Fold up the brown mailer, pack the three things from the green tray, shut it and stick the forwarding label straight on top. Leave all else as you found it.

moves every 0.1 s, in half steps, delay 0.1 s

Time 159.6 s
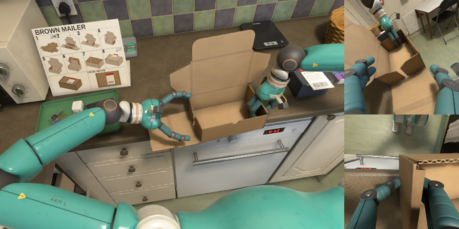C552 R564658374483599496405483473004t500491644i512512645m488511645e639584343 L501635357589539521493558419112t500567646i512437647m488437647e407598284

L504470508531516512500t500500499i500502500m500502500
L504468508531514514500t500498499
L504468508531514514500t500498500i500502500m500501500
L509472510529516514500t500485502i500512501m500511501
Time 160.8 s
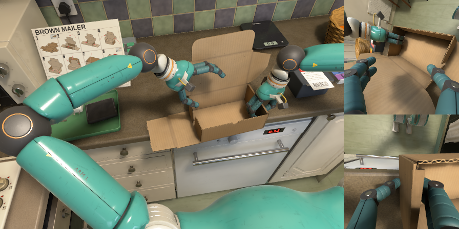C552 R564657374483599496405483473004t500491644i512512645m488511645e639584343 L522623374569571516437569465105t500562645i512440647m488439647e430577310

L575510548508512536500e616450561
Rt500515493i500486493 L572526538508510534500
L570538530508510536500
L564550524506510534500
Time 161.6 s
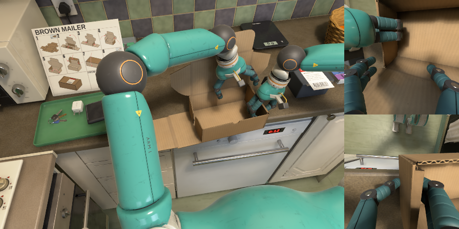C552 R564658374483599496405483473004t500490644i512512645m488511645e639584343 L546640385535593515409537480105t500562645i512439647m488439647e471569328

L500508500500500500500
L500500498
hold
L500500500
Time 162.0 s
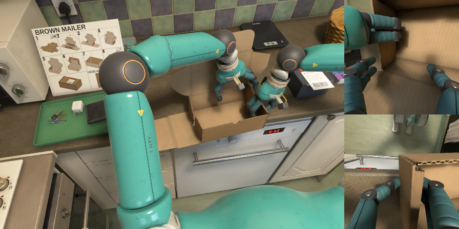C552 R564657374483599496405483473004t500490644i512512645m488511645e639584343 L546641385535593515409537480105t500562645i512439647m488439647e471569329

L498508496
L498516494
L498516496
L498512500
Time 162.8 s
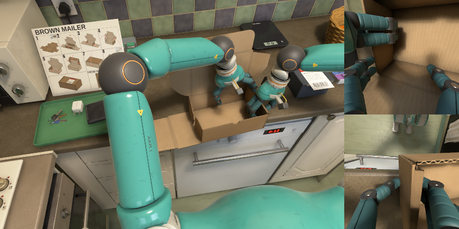C552 R564658374483599496405483473004t500490644i512512645m488511645e639584343 L545645385535592515410538480106t500562645i512438646m488439647e470570329

hold
Li500503501
L500508500i500504501
hold
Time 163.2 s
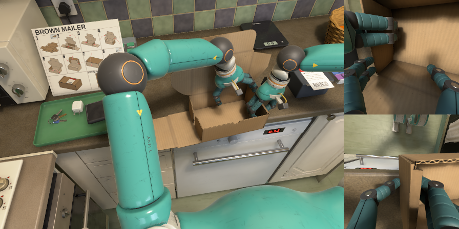C552 R564658374483599496405483473004t500490644i512512645m488511645e639584343 L545646385536592516410539480107t500562645i512437646m488438647e470570329

Li500505501
Lm500502500
Rt500513494i500487494m500489496 Li500506501
R500500500t500511495i500489495m500491497 Li500506502
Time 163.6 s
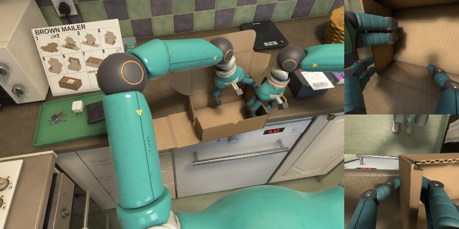C552 R564658374483599496405483473004t500490644i512512645m488511646e639584343 L545646385536592516410539480107t500562645i512438646m488439646e470570329

Rt500509496i500491496m500493497
R500502500t500508497m500494498
R500504500t500507497i500492497m500495498 Li500506502
Rt500506497i500493497
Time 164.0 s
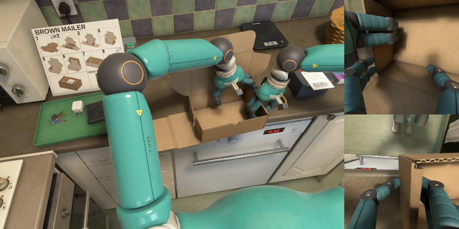C552 R564658374483599496405483473005t500490644i512512645m488511646e639584343 L546646384536592516410539481106t500562645i512438646m488439646e470570329

R500500500498500500500m500496498
R500500500t500505498i500493497
Ri500494497 Li500506501
Rm500496499 L498508500
L498510500i500507501
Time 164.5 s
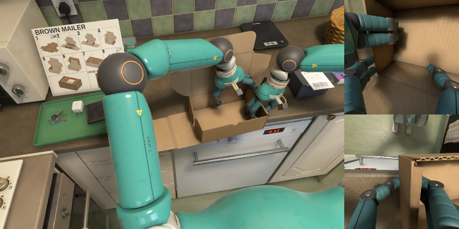C552 R564658374483598495405483473006t500489644i512512645m488511646e639584344 L546646384536592515410539481106t500562645i512438646m488439646e470570329

Rt500506498i500493497 L496514502m500501501
L496516502i500507502
L496518500
L496520500
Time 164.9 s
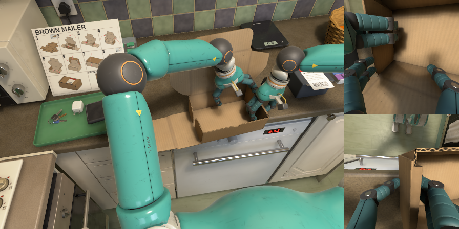C552 R564658374483598495405483473006t500489645i512512645m488511646e639584344 L545646384537592516410540481108t500562645i512437646m488438646e469571329

L496522500i500510502
hold
Li500512503m500504501
Lm500505501
Li500513503m500506501
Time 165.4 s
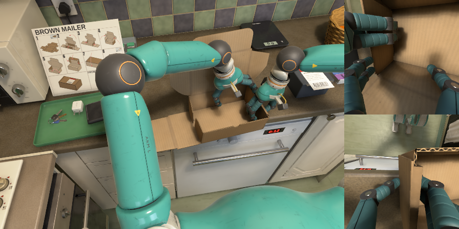C552 R564658374483598495405483473006t500489644i512512645m488512646e639584344 L546647384538591516411541481108t500562645i512436646m488437646e469571330

Li500514503m500507501
Li500515503
Rt500505498i500495498 Li500516503m500507502
R502498502t500502500i500498500m500499500 Li500516503m500507502
R504498502t500499500i500501500m500501500 Li500517503m500508502
R504496502t500498500i500502500m500502500
R506496504t500496499i500503499m500503499 L496518500i500517503m500508502
R504498504t500495500i500503499m500503499 L496508500i500518503m500508502
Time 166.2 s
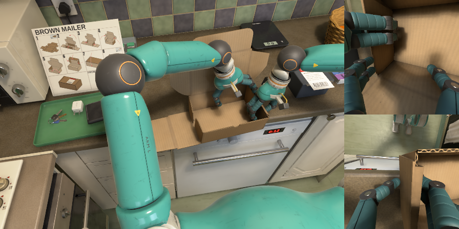C552 R565657374483598495405483473011t500487644i512516646m488515647e640585343 L546647384538591516411541481108t500562645i512437646m488438646e469571330

Rt500489501i500510500m500509500 L496498500m500508502
Rt500490501i500511501m500510500 L496490500i500517503m500508502
Ri500511501m500509500 L496482500m500505501
Ri500504500m500505499 L498476500m500501500
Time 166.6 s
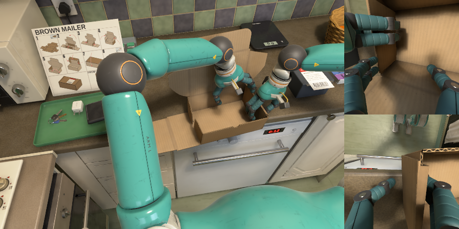C552 R565657374483598495405483473033t500477645i512527646m488526647e640585343 L545644385536592515410538480098t500562645i512449649m488445648e469570329

Ri500499500 L500476500i500503500m500495499
Rt500499500i500496500 L500484500i500490498m500494498
Ri500496500m500499500 Li500487498m500495499
Rt500502500i500499500m500500501 L500500500i500488498
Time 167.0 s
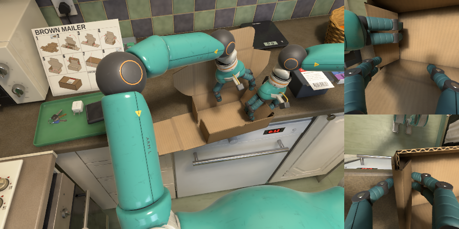C552 R565657374483598495405483473035t500475645i512527647m488528646e640585343 L545640384535592515409537480102t500562645i512446648m488441647e470569328

Rt500511497i500493498m500493499
Rt500519493i500487496m500487497
Ri500486496m500487496
Rt500511497i500490498m500491498
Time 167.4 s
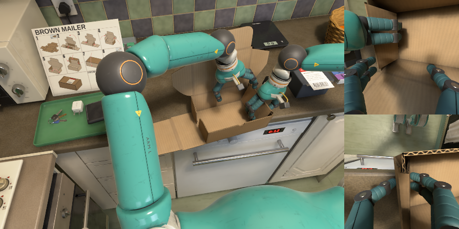C552 R565657374483598495405483474023t500483643i512523645m488523645e640585343 L545640384535593515409537480105t500562645i512439647m488440647e470569328

Rt500506499i500493499m500494499
R498500500502500498500t500512496i500487497m500489497
R498500500504500492500t500519492i500481494m500483495
R496498498501500490500t500520490m500483494
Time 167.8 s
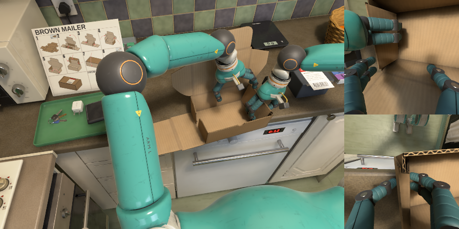C552 R565658374486599497405486473020t500484644i512521646m488521646e638584344 L545640384535593515409537480105t500562645i512439647m488440647e470569328

Rt500522490i500481493m500483494
R498498500500500502500
R500498500499500510500
R500498500497500512500m500483494
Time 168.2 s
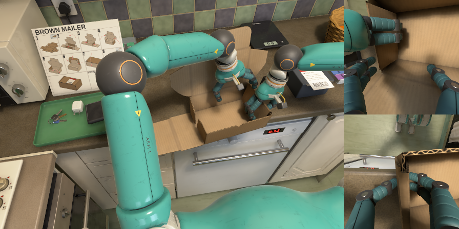C552 R564657374485599496405485473018t500485644i512520646m488520645e638584343 L545640384535593515409537480105t500562645i512439647m488440647e470569328

R500498500497500512500
R500498500499500510500
R500500500498500506500
hold
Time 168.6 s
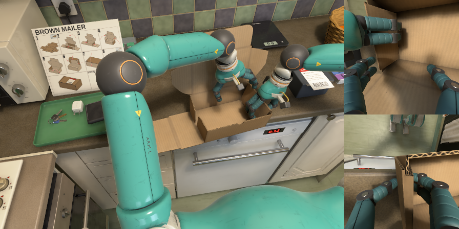C552 R564657374479598494406478474018t500485644i512520646m488521646e641586343 L545640384535593515409537480105t500562645i512439647m488440647e470569328

hold
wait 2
R500502500502500498500
R500506500502500496500
R498508498502500494500
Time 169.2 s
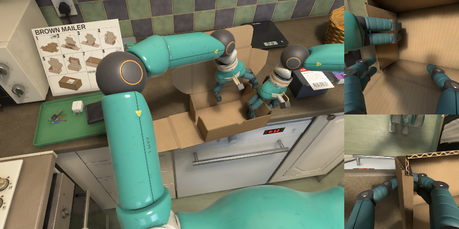C552 R564657374480598495406479474018t500485644i512520646m488521646e641585343 L545640384535593515409537480105t500562645i512439647m488440647e470569328

R500508498502500494500
R500504500
R500502500t500519491i500481492m500482493
hold
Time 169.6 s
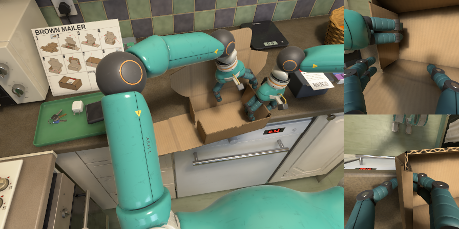C552 R564658374483598496405482474018t500485644i512520646m488521646e639585344 L545640384535593515409537480105t500562645i512439647m488440647e470569328

hold
Rt500523489i500478491m500479492 L502506498500496500500
Rt500523488i500477490m500479491 L504510494500494500500
Rm500478491 L506510492500492500500
L506510494500492500500
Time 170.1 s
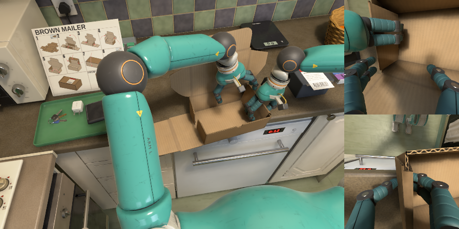C552 R564658374483598496405482474017t500486643i512520646m488520645e639585344 L546642383534592517410537476105t500562645i512439647m488440647e471568327

L504510496
L500510498
L498510500
L498510500
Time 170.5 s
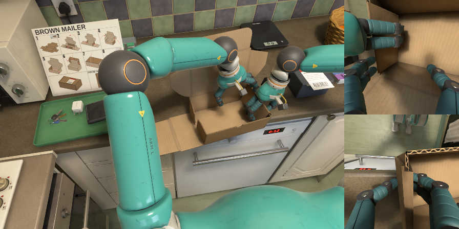C552 R564658374483598496405482474017t500486643i512520646m488520645e639585344 L546644383534593517411537475105t500562645i512439647m488440647e471568327

L498510500
L500510500
L500508500
hold
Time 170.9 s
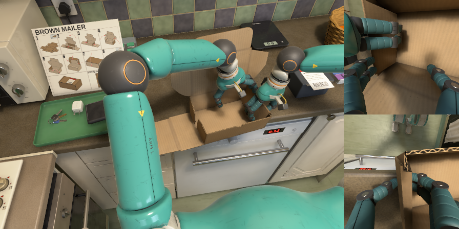C552 R564658374483598496405482474017t500486643i512520646m488520645e639585344 L546646383534592517411538475106t500562645i512438646m488440647e471568328

Li500502501
hold
Li500503501
hold
Li500504501
hold
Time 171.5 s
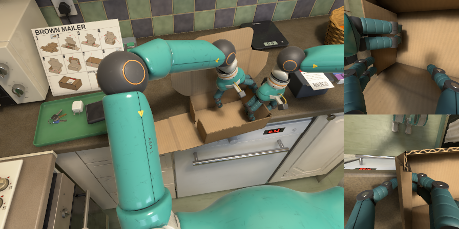C552 R564658374483598496405482474017t500486643i512520646m488520645e639585344 L546646383535592517411538475106t500562645i512438646m488440647e471568328

L500504500500500502500i500504501
L500498502502500496500i500504501
L500492504503500490500i500505501
R500502500500500498500 L500492504505500484500i500503501
R500502500500500496500 L502496504507500480500i500499500
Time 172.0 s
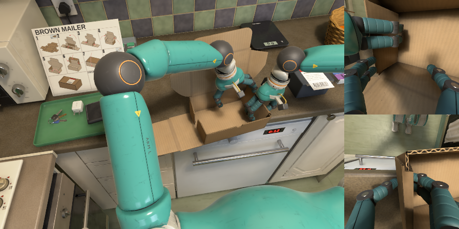C552 R564658374483598496405482474017t500486643i512520646m488520645e639585344 L546644383540590519414544476104t500562645i512442647m488440647e467569327

R500502500502500496500 L504502504506500474500
R500502500502500496500 L506508502508500469500i500498499
R500502500500500494500 L506512502510500467500
R500502500500500494500 L508512502510500467500
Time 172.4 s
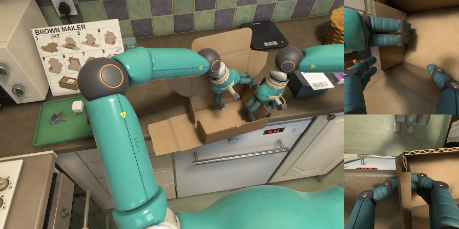C552 R564658374486599497405486473017t500486643i512520645m488520645e637584344 L547645384558578524425562479105t500562645i512440647m488440647e457574328

R500502500502500496500 L506512502508500473500i500499500
R500502500502500496500 L504512502505500480500
R500502500500500500500 L502512502503500488500
R500502500498500506500 L500514500
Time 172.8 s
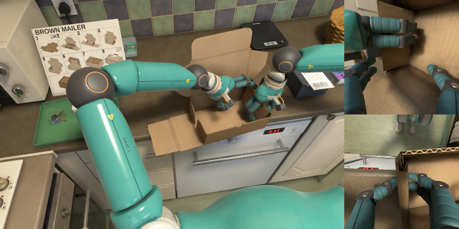C552 R564658374489599497404489473017t500485643i512519645m488519645e637583345 L549647385571565528438576482105t500562645i512439647m488440647e450580330

R502502500497500512500
R502502502495500516500
R502502502495500518500t500522490
R502500502495500518500 Lt500502500
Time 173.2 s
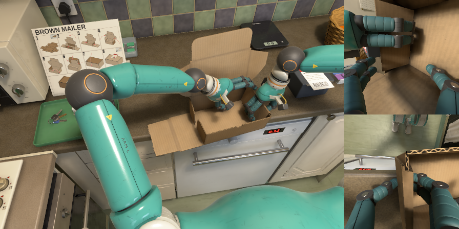C552 R564658374480598494406479474017t500486643i512520645m488520645e642587343 L549648385571564529438577483104t500560646i512439647m488440647e450580330

R502500502495500516500 Lt500503500
R502498502495500514500
Ri500476489m500477489
Lt500504500
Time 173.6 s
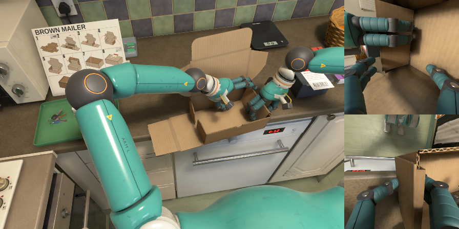C552 R565658374470595491409469474017t500487643i512521646m488521646e646589342 L549648385571564529438576483104t500560646i512439647m488440647e450580330

Lt500504499
hold
Lt500505499
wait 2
R498498500504500492500t500510496i500487495m500488495e486484501
R496498500505500482500t500501500i500499500m500499500 Lt500505499
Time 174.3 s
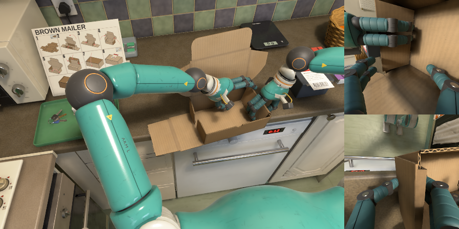C552 R565658374471595492408470474017t500487643i512520646m488521646e644588342 L549648385571564529438577483104t500561646i512439647m488440647e450580330

R496496498507500478500t500499500i500502500m500501500
R498498500507500476500t500499499i500503500m500503500
R498500500507500476500t500499499
R498498500507500476500 Lt500506499
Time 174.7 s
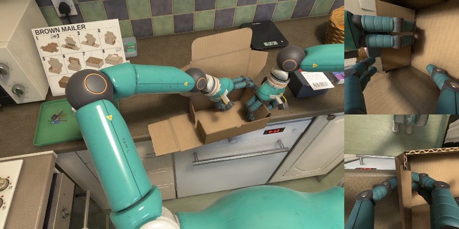C552 R564658374488599497404488473024t500483644i512524647m488525647e635582344 L549648385571564529438577483105t500561646i512439647m488440647e450580330

R498500500507500476500
R498500500507500476500
R500500500505500486500
hold
